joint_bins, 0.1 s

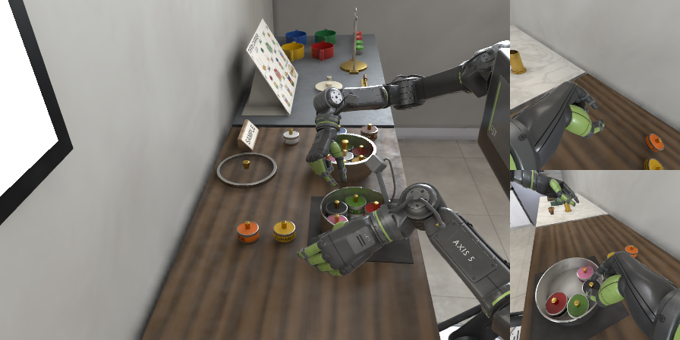R joints 45 44 -45 99 99 -69 -1, 430 -99 108, -44 41 -80, 66 75 1, 8, tips 15 30 124, 16 63 125, 7 44 68, -10 41 61, -22 40 55. L joints 41 65 -49 136 17 -78 134, 491 240 186, 61 -46 -64, -61 -79 -1, 13, tips 15 -27 124, 15 -66 125, 7 -44 74, -10 -40 66, -21 -39 60. Torso joints 464. Base. Camera 466 875 778, 15 -83 -54, -99 -13 -7

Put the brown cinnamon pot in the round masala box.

116 144 136 137 132 137 131 36 128 128 128 128 128 128 128 128 128 128 128 128 128 128 128 128 128 128 128 128 128 128 36 128 128 128 128 128 128 128 128 128 128 128 128 128 128 128 128 128 128 128
